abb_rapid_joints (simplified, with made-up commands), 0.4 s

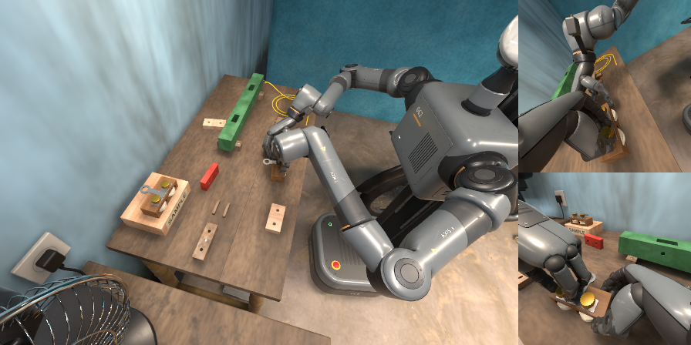R joints 35 61 -43 128 53 -59 81, 530 -56 29, -14 56 -81, 99 3 -15, 43, tips 16 17 123, 26 76 125, 6 76 124, -14 43 56. L joints 59 53 -48 113 93 -69 -20, 521 21 57, -1 0 -100, -9 100 1, 19, tips 17 -28 123, 25 -64 124, 6 -64 124, -13 -40 62. Torso joints 551. Base. Camera 608 555 674, -1 -62 -78, -100 -6 6
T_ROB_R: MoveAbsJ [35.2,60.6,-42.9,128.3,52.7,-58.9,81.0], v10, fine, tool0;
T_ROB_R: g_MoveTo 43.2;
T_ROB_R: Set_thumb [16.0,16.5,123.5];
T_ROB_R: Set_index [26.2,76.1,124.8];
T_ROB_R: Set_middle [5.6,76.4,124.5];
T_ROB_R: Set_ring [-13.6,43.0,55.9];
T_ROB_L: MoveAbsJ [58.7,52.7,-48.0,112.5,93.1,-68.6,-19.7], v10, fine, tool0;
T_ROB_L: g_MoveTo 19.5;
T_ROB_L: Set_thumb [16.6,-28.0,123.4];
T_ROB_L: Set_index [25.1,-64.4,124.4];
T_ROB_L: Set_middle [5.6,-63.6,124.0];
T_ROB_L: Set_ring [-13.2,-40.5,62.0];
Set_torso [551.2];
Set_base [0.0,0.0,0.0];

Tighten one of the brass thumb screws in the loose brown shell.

T_ROB_R: MoveAbsJ [35.2,60.5,-43.1,128.2,52.6,-59.0,81.1], v10, fine, tool0;
T_ROB_R: g_MoveTo 28.3;
T_ROB_R: Set_thumb [19.2,40.7,118.4];
T_ROB_R: Set_index [26.2,66.2,123.5];
T_ROB_R: Set_middle [5.6,63.7,121.4];
T_ROB_R: Set_ring [-13.5,43.1,55.8];
T_ROB_L: MoveAbsJ [53.7,52.8,-52.9,126.9,51.2,-73.8,45.5], v150, fine, tool0;
T_ROB_L: g_MoveTo 23.8;
T_ROB_L: Set_thumb [16.6,-26.9,123.4];
T_ROB_L: Set_index [25.1,-67.5,124.4];
T_ROB_L: Set_middle [5.6,-66.7,124.0];
T_ROB_L: Set_ring [-13.2,-40.5,64.5];
Set_base [0.1,0.0,0.0];
